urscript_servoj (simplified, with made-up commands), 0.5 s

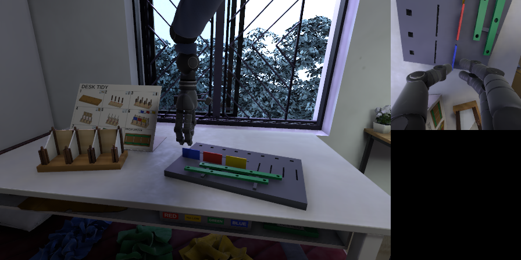R joints 102 43 -121 94 -68 8 -45, 799 -349 103, -3 0 -100, -100 -8 3, 15, tips 0 -20 177, 15 18 178, -15 18 178. Torso joints 728. Base. Camera 147 -626 367, 89 34 -31, 36 -93 1
servoj([1.7844, 0.7516, -2.1107, 1.6360, -1.1934, 0.1472, -0.7831])
rq_move(230)
set_thumb([0.000, -0.020, 0.177])
set_index([0.015, 0.018, 0.178])
set_middle([-0.015, 0.018, 0.178])
set_torso([0.728])
set_base([0.000, 0.000, 0.0000])

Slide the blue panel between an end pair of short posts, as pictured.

servoj([1.7605, 0.7606, -2.1040, 1.6084, -1.1922, 0.1354, -0.7018])
rq_move(229)
set_base([0.000, 0.000, 0.0003])
